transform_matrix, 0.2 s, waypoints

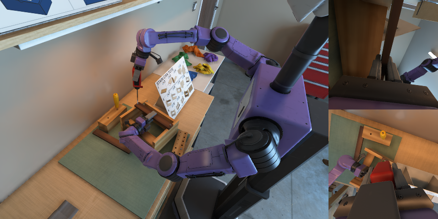R 659 -4 355, 23 11 -97, 45 -89 0, 46. L 530 15 145, -20 -98 0, 0 0 100, 16. Base. Camera 218 633 874, 27 -66 -70, -89 -45 9
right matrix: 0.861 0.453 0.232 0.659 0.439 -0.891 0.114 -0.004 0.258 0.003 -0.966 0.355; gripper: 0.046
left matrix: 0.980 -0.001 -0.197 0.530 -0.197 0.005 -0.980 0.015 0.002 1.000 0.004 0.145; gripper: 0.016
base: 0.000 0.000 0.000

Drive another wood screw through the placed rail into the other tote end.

right matrix: 0.861 0.452 0.231 0.661 0.438 -0.892 0.114 -0.005 0.258 0.002 -0.966 0.346; gripper: 0.036
left matrix: 0.980 -0.001 -0.197 0.531 -0.197 -0.001 -0.980 0.016 0.001 1.000 -0.001 0.139; gripper: 0.000
